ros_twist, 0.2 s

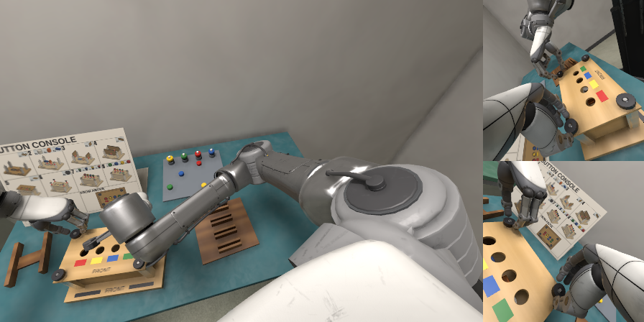R 519 10 944, 0 0 -100, 99 -14 0, 27, tips 15 28 134, 26 69 135, 7 73 136, -11 46 61. L 624 180 942, 0 0 -100, 35 94 -1, 23, tips 16 -31 133, 25 -76 136, 6 -65 132, -12 -47 61. Base. Head -38 47. Camera 120 -48 1517, 53 -42 -73, -62 -79 0

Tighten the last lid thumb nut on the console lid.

right_twist: {linear: {x: 0.073, y: -0.068, z: 0.068}, angular: {x: 0.00, y: 0.00, z: 0.00}}
right_gripper: {position: 0.046}
right_thumb: {thumb_x: -0.006, thumb_y: -0.034, thumb_z: 0.000}
right_index: {index_x: 0.000, index_y: 0.036, index_z: 0.005}
right_middle: {middle_x: 0.000, middle_y: 0.034, middle_z: 0.000}
right_ring: {ring_x: 0.000, ring_y: -0.011, ring_z: 0.023}
left_twist: {linear: {x: -0.018, y: 0.069, z: 0.097}, angular: {x: 0.03, y: -0.02, z: 0.48}}
left_gripper: {position: 0.044}
left_thumb: {thumb_x: -0.007, thumb_y: 0.035, thumb_z: 0.005}
left_index: {index_x: 0.000, index_y: -0.014, index_z: 0.000}
left_middle: {middle_x: 0.000, middle_y: -0.048, middle_z: 0.011}
left_ring: {ring_x: 0.005, ring_y: 0.011, ring_z: 0.023}
cmd_vel: {linear: {x: 0.000, y: 0.000}, angular: {z: 0.00}}
head: {pan: 0.00, tilt: 0.00}
